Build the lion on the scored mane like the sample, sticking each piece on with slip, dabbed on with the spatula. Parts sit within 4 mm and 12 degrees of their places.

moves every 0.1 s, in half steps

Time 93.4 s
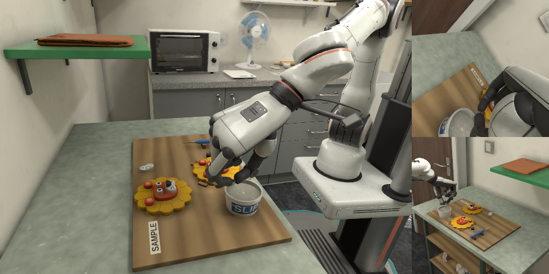C526 R516580361487597521411498453000t524551655i526579657m509564589r486561579l469559572e619498442

R478498607500486500500
R478500607500486500500
R479512596500488500500
R483526582502490501500
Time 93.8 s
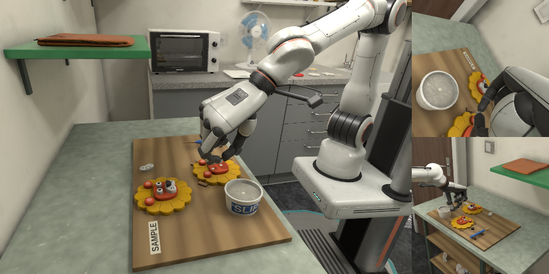C526 R511582383485597519417498444000t524551655i526579657m509564589r486561579l469559572e627496452

R489536554502492501500
R496536529
R500522509
R501506503
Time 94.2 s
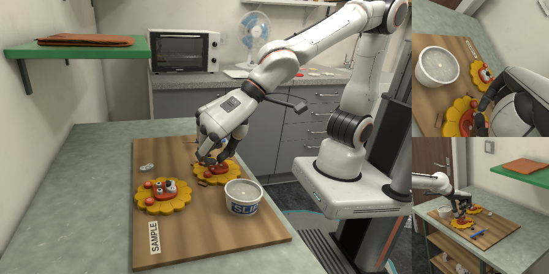C526 R509589390484597519419498441000t524551655i526579657m509564589r486561579l469559572e628496453

hold
hold
R502504501
R500510500501500498500
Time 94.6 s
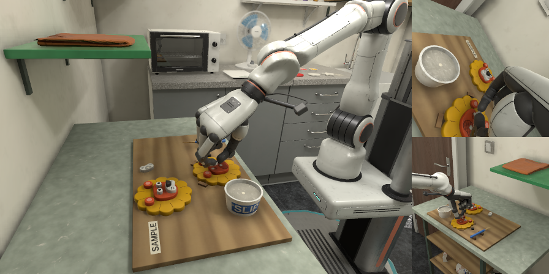C526 R510589390484597519419498441000t524551655i526579657m509564589r486561579l469559572e628496453

R500512500
R499510502
R501508503
R501504503
